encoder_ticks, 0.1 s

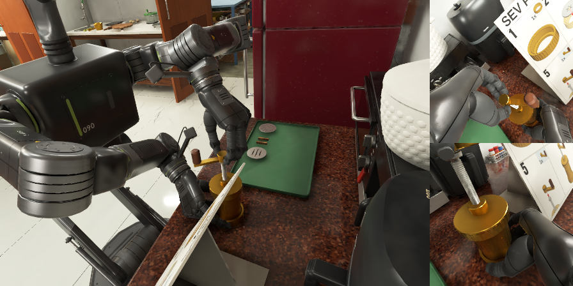R joints 100 8 -120 115 -145 100 15, 490 -7 15, 66 36 -65, 48 -88 0, 47, tips 15 4 124, 15 87 125, 6 45 62, -10 43 56, -22 42 51. L joints 108 27 -84 105 72 -78 69, 495 1 184, -3 -10 -99, -97 25 0, 17, tips 15 -30 124, 24 -63 125, 6 -60 124, -10 -43 56, -22 -42 51. Torso joints 234. Base. Camera 736 -359 513, -48 67 -57, 85 52 -10
3183,2134,685,3354,402,3190,2217,47,15,4,124,15,87,125,6,45,62,-10,43,56,-22,42,51,3275,2351,1094,3248,2868,1159,2832,17,15,-30,124,24,-63,125,6,-60,124,-10,-43,56,-22,-42,51,234,0,0,2048

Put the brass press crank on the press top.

3183,2134,685,3354,402,3190,2218,31,17,15,125,16,76,125,6,45,62,-10,43,56,-21,41,51,3275,2351,1095,3248,2869,1159,2832,25,15,-24,124,24,-69,125,6,-67,124,-10,-42,58,-22,-41,51,234,0,0,2048
